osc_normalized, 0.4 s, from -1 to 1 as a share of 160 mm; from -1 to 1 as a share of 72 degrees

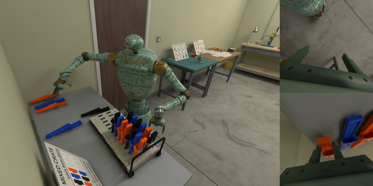R 505 -638 806, 52 -25 -82, 45 89 2, 35. L 339 326 627, 0 0 -100, 0 100 0, 110. Base. Camera 1264 505 1515, -81 -31 -49, -39 92 6

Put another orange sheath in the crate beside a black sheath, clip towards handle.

[0.041, 0.356, 0.407, 0.138, 0.048, -0.137, 0.55, 0.000, 0.000, 0.000, 0.000, 0.000, 0.000, -1.00, 0.000, 0.000, 0.000]
